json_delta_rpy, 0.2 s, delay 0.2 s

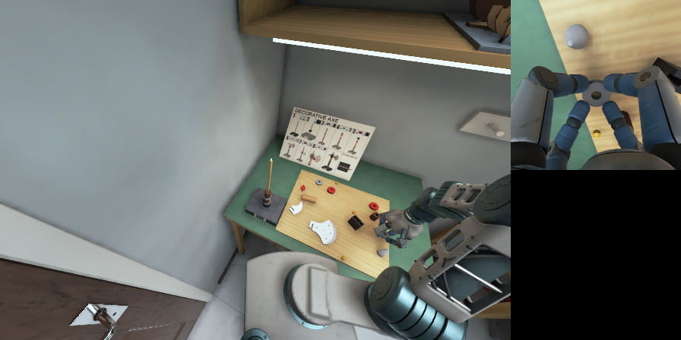R 268 -379 61, 0 -1 -100, 100 7 0, 31, tips 0 -24 157, 26 0 157, 0 26 157, -25 0 157. Base. Camera 17 163 771, 64 0 -77, 0 -100 0

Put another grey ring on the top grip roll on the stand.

{"arm": {"position": {"x": 18.2, "y": 33.3, "z": 38.7}, "rotation": {"roll": 0.0, "pitch": -0.2, "yaw": 6.7}, "grip": 0.10}}
